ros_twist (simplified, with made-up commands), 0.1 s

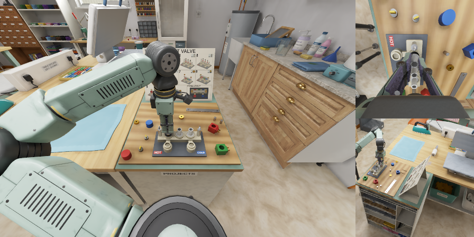R 558 38 96, 0 0 -100, 100 0 0, 17. Base. Head 0 43. Camera 239 0 434, 73 0 -68, 0 -100 0

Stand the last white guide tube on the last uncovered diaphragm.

twist: {linear: {x: 0.000, y: 0.000, z: 0.000}, angular: {x: 0.00, y: 0.00, z: 0.00}}
gripper: {position: 0.001}
cmd_vel: {linear: {x: 0.000, y: 0.000}, angular: {z: 0.00}}
head: {pan: 0.00, tilt: 0.00}
